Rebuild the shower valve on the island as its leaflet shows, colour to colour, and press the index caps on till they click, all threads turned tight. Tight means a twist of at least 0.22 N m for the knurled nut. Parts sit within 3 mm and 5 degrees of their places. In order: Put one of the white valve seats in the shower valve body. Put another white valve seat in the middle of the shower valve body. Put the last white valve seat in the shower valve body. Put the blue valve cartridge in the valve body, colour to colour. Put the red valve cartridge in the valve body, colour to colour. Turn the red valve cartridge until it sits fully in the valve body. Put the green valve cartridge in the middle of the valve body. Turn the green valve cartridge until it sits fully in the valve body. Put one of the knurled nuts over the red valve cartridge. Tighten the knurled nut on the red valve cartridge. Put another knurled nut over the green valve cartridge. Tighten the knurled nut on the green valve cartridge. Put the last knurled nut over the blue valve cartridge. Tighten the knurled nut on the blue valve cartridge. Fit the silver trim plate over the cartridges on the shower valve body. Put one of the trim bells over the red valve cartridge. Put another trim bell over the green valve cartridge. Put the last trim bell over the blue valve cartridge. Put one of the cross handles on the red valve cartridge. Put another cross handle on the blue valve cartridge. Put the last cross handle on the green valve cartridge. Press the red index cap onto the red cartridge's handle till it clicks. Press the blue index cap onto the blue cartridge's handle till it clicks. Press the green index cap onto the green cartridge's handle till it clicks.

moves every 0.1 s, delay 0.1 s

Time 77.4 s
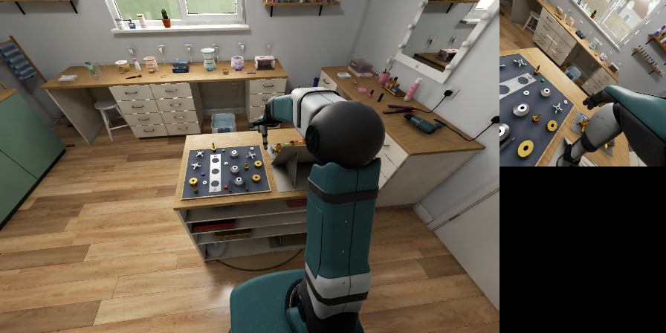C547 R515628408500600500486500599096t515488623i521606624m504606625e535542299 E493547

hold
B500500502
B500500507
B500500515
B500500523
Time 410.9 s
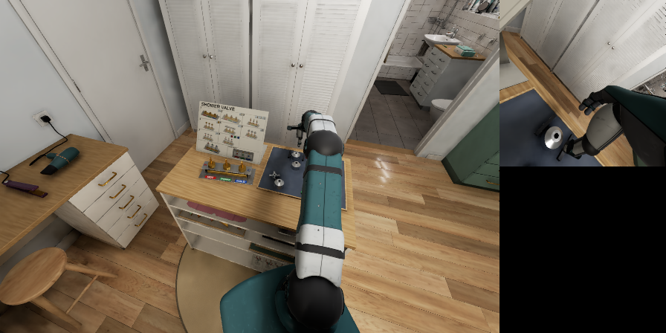C545 R568659455501600502518497598064t515508624i524586625m506587625e548583347 E484546

hold
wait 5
R495512504498501500500
R495525504
R495538505499501500500
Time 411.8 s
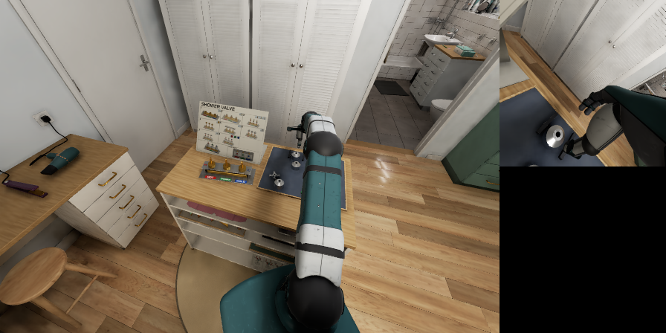C545 R568664455501600501518499598064t515508624i524586625m506587625e549586348 E484546

R494545504499501500500
R494543504
R495536504
R496527504
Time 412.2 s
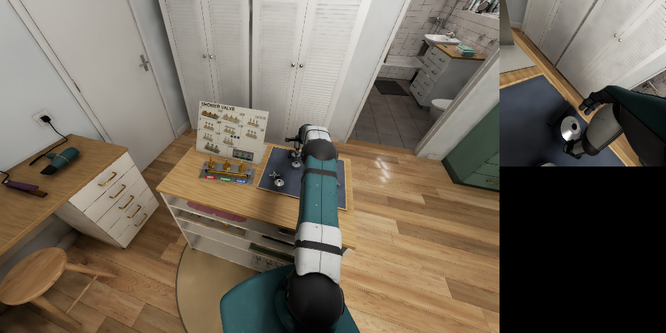C545 R568681455500600500519500598064t515508624i524586625m506587625e549595351 E484546

R496520504
R495511505
hold
hold
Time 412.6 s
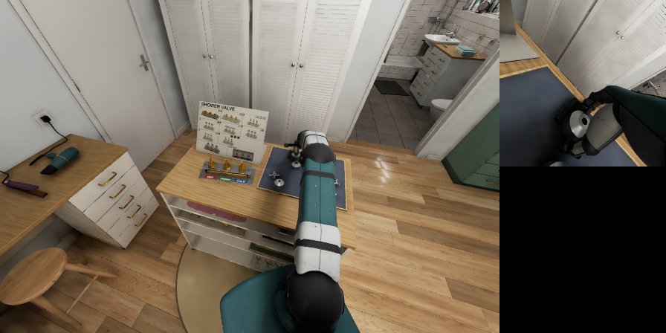C545 R568686455500600500519500598064t515508624i524586625m506587625e549598352 E484546

hold
Rt500505500i500495500m500495500
hold
Rt500505500i500495500m500495500
Rt500505500i500495500m500495500
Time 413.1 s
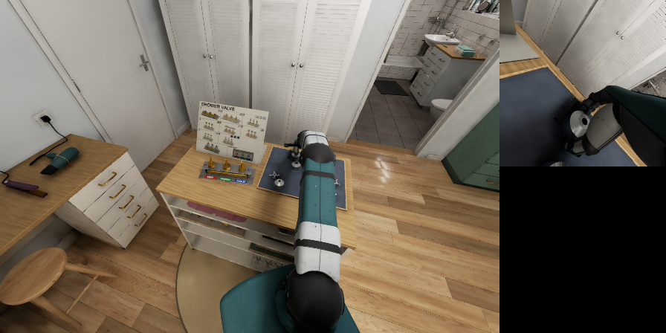C545 R568686455500600500519500598054t515512624i524581625m506581625e549598352 E484546

Rt500504500i500495500m500495500
Rt500504500i500495500m500495500
Rt500504500i500495500m500495500
Rt500499500i500499500m500495500
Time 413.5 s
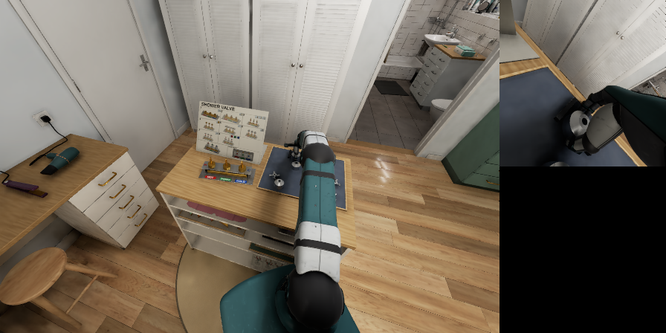C545 R568686455500600500519500598046t515515624i524576625m506576625e549598352 E484546

Rt500503500i500499500m500499500
Rt500507499i500498499m500499499
Rt501513498i499495499m500498499
Rt500511499m500497499
R496495505t500510499i499494500m500494499
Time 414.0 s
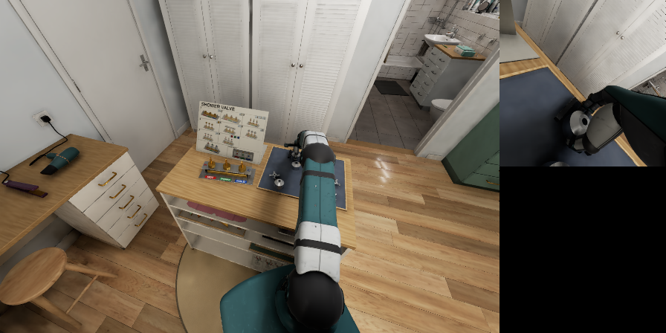C545 R568686455500600500519500598044t515517624i524576625m506576625e549598352 E484546

R496483505
R489469501500499499500t501510499
R477458496500498499500i500494499m500495499
R462460490500496500500
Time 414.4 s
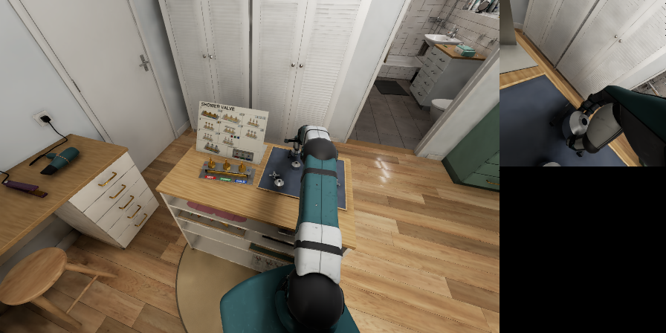C545 R564673453500600501517499599044t515516624i524575626m506576625e547587349 E484546

R447473483499494500500
R439485479499492500500
R436490477499491500500
R435491477499491500500
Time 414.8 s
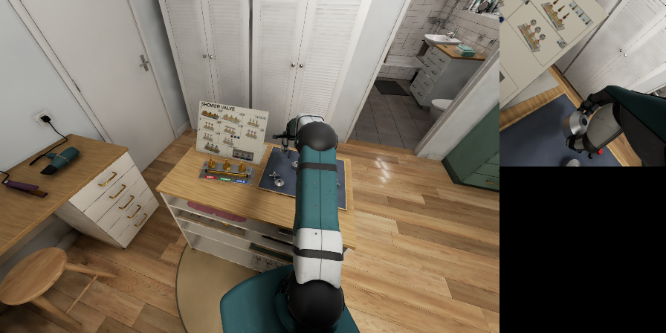C545 R539663442500600501504499600044t515516624i524575625m506576625e538571342 E484546

R433491478499490500500
R432491481499490500500
R432491483499490500500
R431491486499489500500
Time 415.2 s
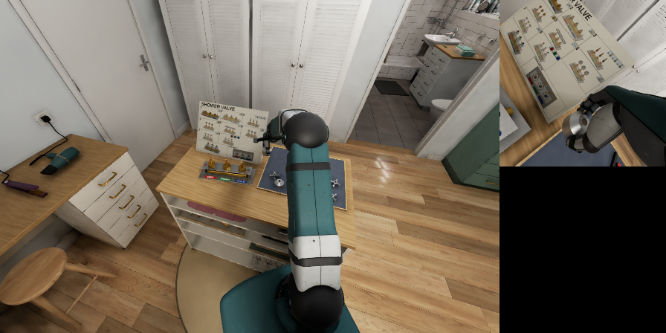C545 R515659434500600501490499600044t515516624i524575625m506576625e527563335 E484546

R431491489500489500500
R431492492500489500500
R431491495499489500500
R431491497499490501500
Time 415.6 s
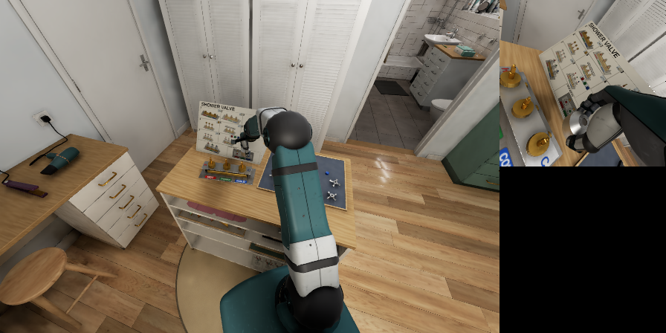C545 R487655429500600501473500596044t515516624i524575625m506576625e517562332 E484546

R431491499500490501500
R433493500500490500500
R435495501500490500500
R446502501500492501500
